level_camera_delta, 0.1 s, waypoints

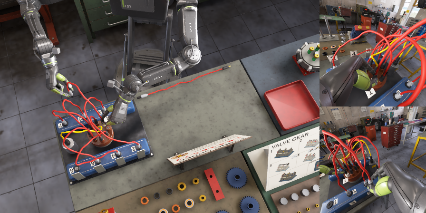R -409 1262 613, 64 71 -29, -41 -1 -91, 4, tips 15 33 124, 15 60 127, 7 45 63, -11 43 56, -22 42 51. L -251 1297 491, -72 69 -7, -11 0 99, 2, tips 15 -34 123, 16 -57 125, 7 -45 62, -10 -43 56, -22 -41 51. Base. Camera 1458, 0 92 40, 100 0 0

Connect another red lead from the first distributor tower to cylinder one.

R500501500500500500496t502512497i502487496m500500500r500500500l501499501 L501520505501500499498t502476491i505523490m500500501r500501500l500500500 B500500500
